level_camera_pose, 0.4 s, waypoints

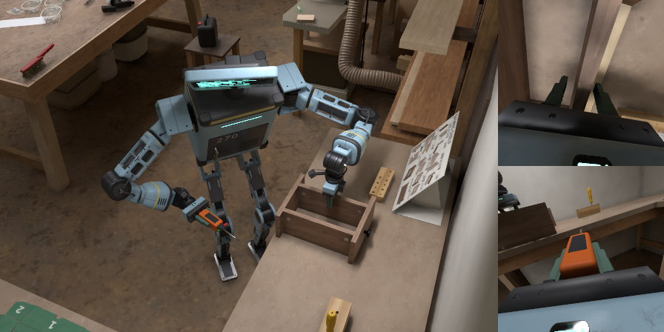R -231 1523 1328, 72 -3 -70, -70 2 -72, 42. L 256 1437 1335, 0 100 -1, 47 0 89, 50. Base. Camera 2312, -3 68 73, 100 5 0
R442881582572497430430502428042 L564859584500600499547500589050 B500500500

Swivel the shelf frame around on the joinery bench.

R442881582572497430430502428032 L564859584500600499547500588010
